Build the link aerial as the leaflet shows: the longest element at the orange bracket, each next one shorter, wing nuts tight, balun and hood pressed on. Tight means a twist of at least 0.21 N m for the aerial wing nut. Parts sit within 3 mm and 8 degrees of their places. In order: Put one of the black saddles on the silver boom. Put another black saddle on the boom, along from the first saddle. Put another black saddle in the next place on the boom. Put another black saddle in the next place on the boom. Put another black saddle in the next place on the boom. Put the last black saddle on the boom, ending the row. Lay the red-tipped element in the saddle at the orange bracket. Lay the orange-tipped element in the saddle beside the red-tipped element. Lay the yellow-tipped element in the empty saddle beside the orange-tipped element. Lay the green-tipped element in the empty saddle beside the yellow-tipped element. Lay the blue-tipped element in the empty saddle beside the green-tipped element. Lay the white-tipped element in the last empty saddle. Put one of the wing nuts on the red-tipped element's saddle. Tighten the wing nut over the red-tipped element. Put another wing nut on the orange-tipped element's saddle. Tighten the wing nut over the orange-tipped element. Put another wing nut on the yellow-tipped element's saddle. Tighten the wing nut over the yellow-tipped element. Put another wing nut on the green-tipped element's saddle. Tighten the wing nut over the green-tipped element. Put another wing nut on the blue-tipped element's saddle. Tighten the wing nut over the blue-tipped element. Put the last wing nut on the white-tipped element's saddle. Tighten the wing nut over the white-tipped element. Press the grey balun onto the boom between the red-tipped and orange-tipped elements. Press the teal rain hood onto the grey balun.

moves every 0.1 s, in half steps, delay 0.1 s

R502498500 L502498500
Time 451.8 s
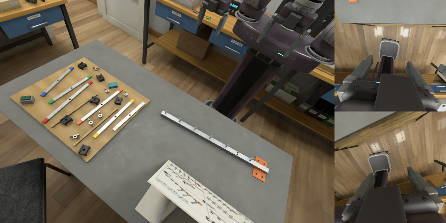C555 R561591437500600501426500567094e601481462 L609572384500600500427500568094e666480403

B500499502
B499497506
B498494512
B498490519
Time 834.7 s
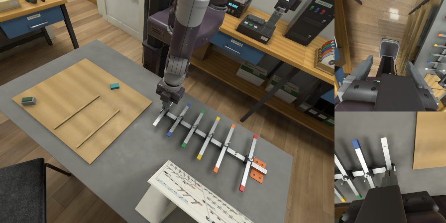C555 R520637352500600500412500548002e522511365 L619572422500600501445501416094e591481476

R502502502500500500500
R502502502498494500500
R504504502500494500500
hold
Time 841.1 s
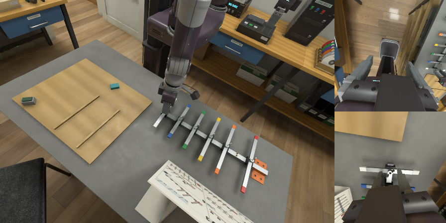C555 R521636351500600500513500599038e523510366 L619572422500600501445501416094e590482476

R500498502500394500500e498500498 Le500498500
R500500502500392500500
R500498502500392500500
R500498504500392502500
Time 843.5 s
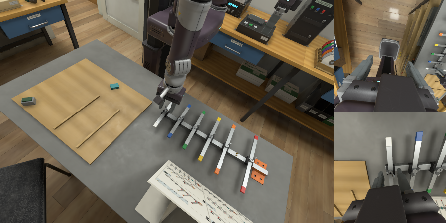C555 R521637351500600500593500464038e522510360 L619572422500600501445501416094e591481476

hold
hold
hold
hold
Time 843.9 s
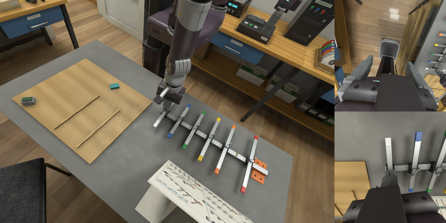C555 R521637351500600500593500462002e522509360 L619572422500600501445501416094e591481476

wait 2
R500500502500544500500
R500500502500588500500
R500500502500604500500
R500500502500608500500
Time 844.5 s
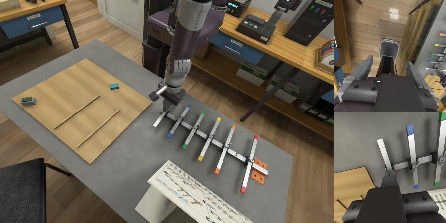C555 R521637351500600500576500435002e522510360 L619572422500600501445501416094e591481476

R500500502500608500500
R500500502500606500500
R500500504498606500500
R500500504498608498500
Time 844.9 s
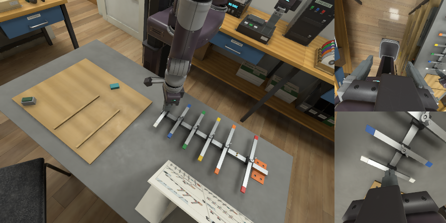C555 R521637351500600500506500400002e523510361 L619572422500600501445501416094e591481476

R500500504502606498500
R502500504502606498500
R500500500500604498500
R502502500500604498500
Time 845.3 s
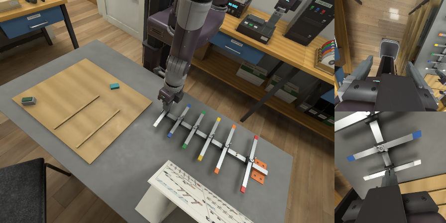C555 R521637352499600500432500427002e523510360 L619572422500600501445501416094e591481476

R502502500500606498500
R502502500500606498500
R502502500498606498500
R502502500498606498500
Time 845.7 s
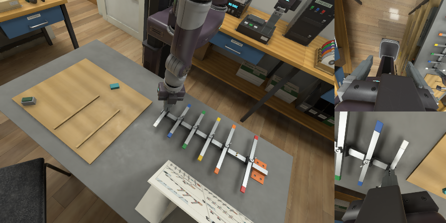C555 R521637352499600500400499498002e523510360 L619572422500600501445501416094e591481476

R502502500498604498500
R504502498500606498500
R504502498500606498500
R504502498498606498500
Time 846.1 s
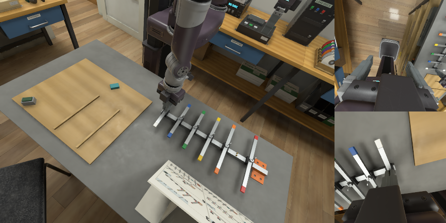C555 R521637352500600500429499570002e522510360 L619572422500600500445501416094e591481476

R504502498498606498500
R502502498500606498500
R502502496500606496500
R502502496498606496500
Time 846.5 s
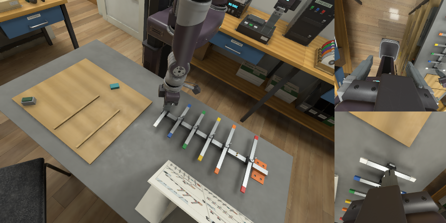C555 R521637352499600500501500600002e523510360 L619572422500600500445501416094e591481476

R502502496498604498500
R502504496498598498536
R502502496498560498500
R502502496498522498500
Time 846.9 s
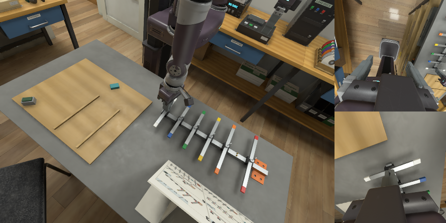C555 R521637352499600501571500570002e523510360 L619572422500600500445501416094e591481476

hold
hold
hold
hold
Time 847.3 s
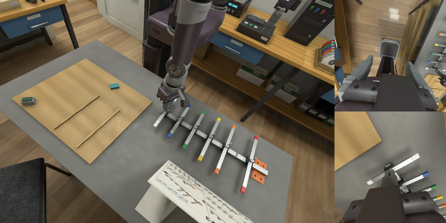C555 R521637352499600501578500563011e523510360 L619572422500600500445501416094e591481476

hold
R500498502498492500500
R500498504498454500500
R500498504500414500500
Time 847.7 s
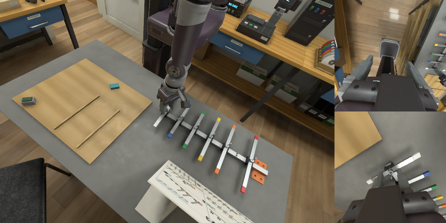C555 R521637351500600500576500565038e523510361 L619572422500600501445501416094e591481476

R500498502500396502500
R500498502500392502500
R502498504500394502500
R502498504500394502500
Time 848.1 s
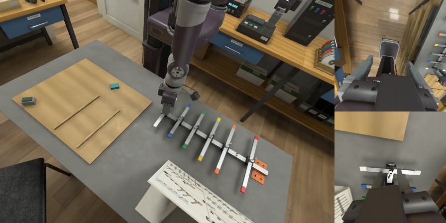C555 R521637351500600500513500599038e522510361 L619572422500600501445501416094e591481476

R500498504500394502500
R500500504500394500500
R500500504500394500500
R500498502500394502500
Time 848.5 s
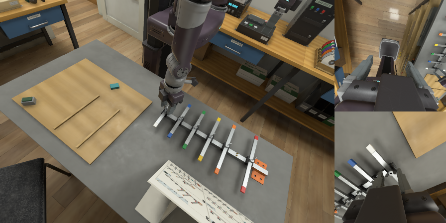C555 R521637351500600500437500578038e522510361 L619572422500600501445501416094e591481476

R500498502500396502500
R500498502500394502500
R500500504500394502500
R500500504500394502500
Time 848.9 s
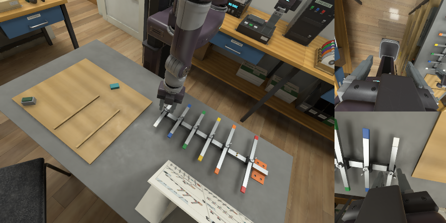C555 R521637351500600500401500517038e523510361 L619572422500600501445501416094e591481476

R498498504500394500500
R498498504500394500500
R498498504500396502500e501500490 Le498500500
R500498504500396502500
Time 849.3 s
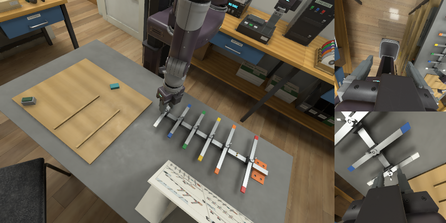C555 R521637351500600500427500431038e522511362 L619572422500600501445501416094e591481476

R500500502500394502500
R500500502500394502500
R500498502500394502500
R500496500500394500500
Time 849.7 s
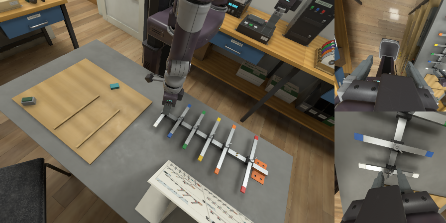C555 R521638352500600500500500400038e523511361 L619572422500600501445501416094e591481476

R500498502500394500500
R498500500500396500500
R498498500500396502500
R500496502500394502500
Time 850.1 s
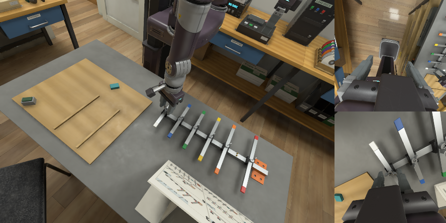C555 R521638351500600500573500431038e522511360 L619572422500600501445501416094e591481476

R500496502500394500500
R500498502500402500500
R500500502500440500500
R500498502498480500500
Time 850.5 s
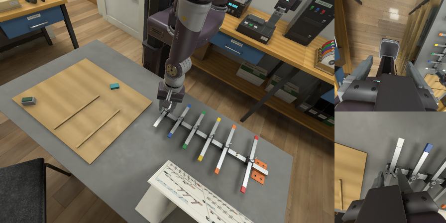C555 R521637351500600500600500504038e522510360 L619572422500600501445501416094e591481476

hold
R500498504500502500462
hold
hold
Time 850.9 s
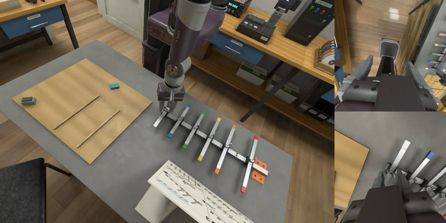C555 R521637351500600500599500513037e522510361 L619572422500600501445501416094e591481476

hold
hold
hold
R500498502500544500500
R500498502500586500500
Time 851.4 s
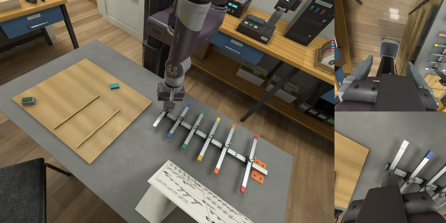C555 R521637351500600500599500513002e522510361 L619572422500600501445501416094e591481476

R500498502500600500500
R502498502498604500500
R502498502498604500500
R502500502500602498500
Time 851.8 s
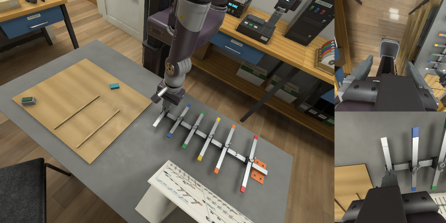C555 R521637351500600500583500444002e523510361 L619572422500600501445501416094e591481476

R502498500500600498500
R502498500498600500500
R502500504498602498500
R502500504500602498500
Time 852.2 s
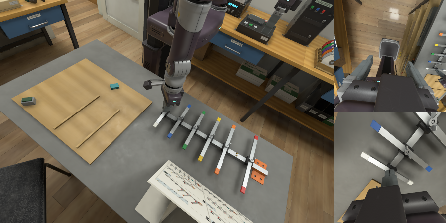C555 R521637351500600500519500402002e523510361 L619572422500600501445501416094e591481476

R502498502500602498500e500502500 Le502500500
R503500506498602498500
R501500508498602498500
R501498506500604498500
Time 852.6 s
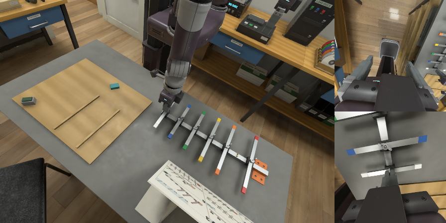C555 R521637351500600500445500417002e523511362 L619572422500600501445501416094e591481476

R502498502500602498500
R500498500500602498500
R500498500500602498500
R500498500500602500500
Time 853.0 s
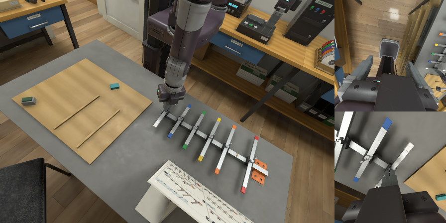C555 R521637352500600500402500481002e522510361 L619572422500600501445501416094e591481476

R500498500500602500500
R502498502500602498500
R502498502498602498500
R502498502500600498500
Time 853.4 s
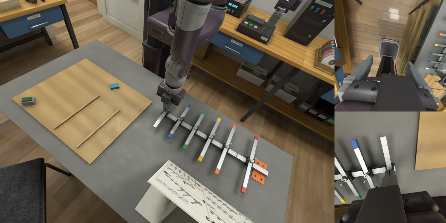C555 R521637351500600500418500557002e523510360 L619572422500600501445501416094e591481476

R500498502500602498500
R500498502500602498500
R500498502500602498500
R500498502498596498536
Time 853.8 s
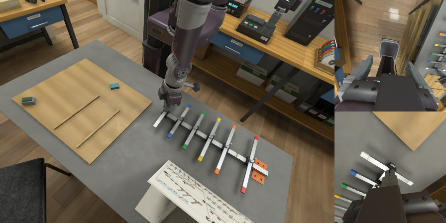C555 R521637351499600500481500598002e523510360 L619572422500600501445501416094e591481476

R500498502498558498500
hold
R500498500500502498500
R500498500500492498500
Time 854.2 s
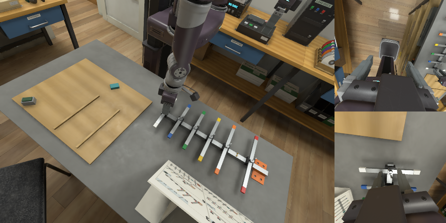C555 R521638352499600500527500596038e523511361 L619572422500600501445501416094e591481476

R502498502500458500500
R502498504500422502500
R500498504500406502500
R500498504500402500500
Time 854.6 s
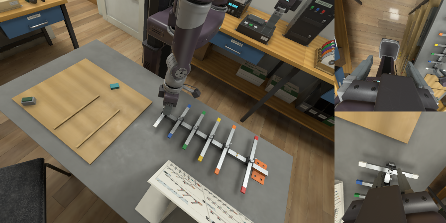C555 R521637351500600500497500600038e523510360 L619572422500600501445501416094e591481476

R500500504500402500500
R500500502498404502500
R500498502498404502500
R500496502500404502500
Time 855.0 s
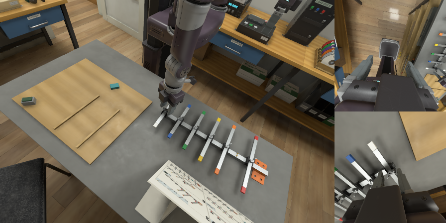C555 R521638351500600500430500571038e523511361 L619572422500600501445501416094e591481476

R498498504500406502500
R498500504500404500500
R500498502500404500500
R500498504500406502500
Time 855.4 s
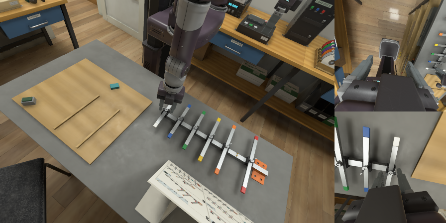C555 R521638351500600499401500514038e522511362 L619572422500600501445501416094e591481476

R500500504500406502500
R500500502500410502500e501500490 Le500500500
R500498502500444500500
R500498504500482500500
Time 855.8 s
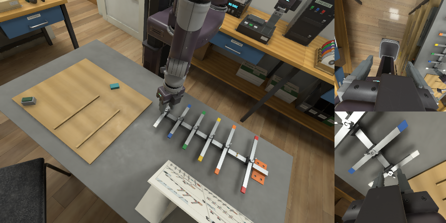C555 R521638351500600500421500438038e523511361 L619572422500600501445501416094e591481476

hold
R500498504500502500462
hold
hold
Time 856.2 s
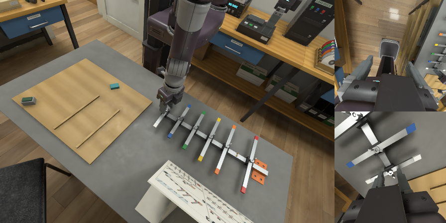C555 R521638352500600500427500432024e523511361 L619572422500600501445501416094e591481476

hold
hold
hold
R502498500500546500500
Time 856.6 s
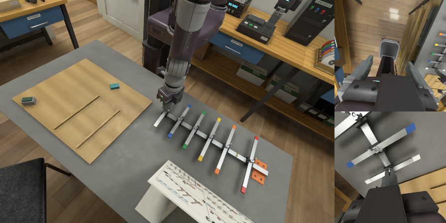C555 R521638352500600500426500432002e522511361 L619572422500600501445501416094e591481476

R502498500500592500500
R502498500500608498500
R502498500498610498500
R502498500498610498500
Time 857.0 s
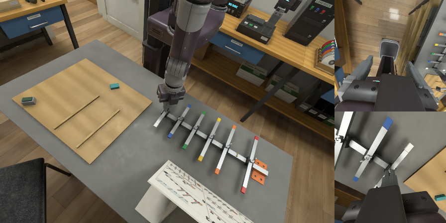C555 R521638352500600500402500480002e522511361 L619572422500600501445501416094e591481476

R500498500500610498500
R500498500500610498500
R500498500500608500500
R500498500500608498500
